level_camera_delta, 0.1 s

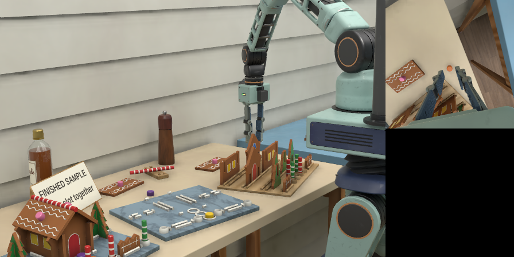R 199 479 2015, 0 100 1, 78 0 63, 35. Base. Camera 549, -1 22 98, 100 3 0

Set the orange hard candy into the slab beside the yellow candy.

R501508498
